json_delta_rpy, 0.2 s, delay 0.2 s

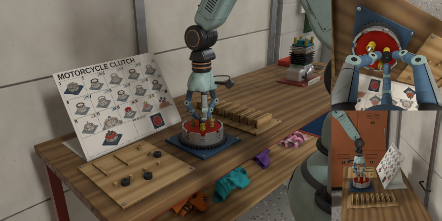R 411 24 949, 0 0 -100, 15 99 0, 26, tips 0 -21 146, 18 11 146, -18 11 147. Base. Camera -214 694 1334, 72 -59 -37, -65 -75 -6

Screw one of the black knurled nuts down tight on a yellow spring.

{"arm": {"position": {"x": 0.1, "y": 0.1, "z": -2.0}, "rotation": {"roll": 0.0, "pitch": 0.0, "yaw": 25.9}}}
